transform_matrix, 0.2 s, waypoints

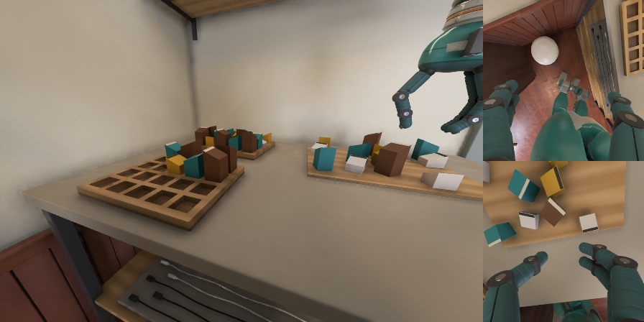R 309 -497 942, 2 3 -100, -82 -57 -3, 45, tips 0 -32 145, 12 31 147, -12 31 147. L 300 220 1074, 1 0 -100, 38 -93 0, 126, tips 0 75 145, 12 -74 147, -12 -74 147. Base. Head -26 20. Camera 183 -41 977, 85 -41 -34, -44 -90 0
right matrix: 0.573 -0.819 0.017 0.309 -0.819 -0.573 0.033 -0.497 -0.018 -0.033 -0.999 0.942; gripper: 0.045; thumb: 0.000 -0.032 0.145; index: 0.012 0.031 0.147; middle: -0.012 0.031 0.147
left matrix: 0.926 0.378 0.010 0.300 0.378 -0.926 0.001 0.220 0.009 0.003 -1.000 1.074; gripper: 0.126; thumb: 0.000 0.075 0.145; index: 0.012 -0.074 0.147; middle: -0.012 -0.074 0.147
base: 0.000 0.000 0.000
head: -0.451 0.348

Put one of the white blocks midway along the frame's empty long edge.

right matrix: 0.688 -0.726 0.010 0.285 -0.726 -0.688 0.008 -0.540 0.001 -0.013 -1.000 0.931; gripper: 0.046; index: 0.012 0.030 0.147
left matrix: 0.926 0.378 0.010 0.300 0.378 -0.926 0.002 0.220 0.010 0.002 -1.000 1.074
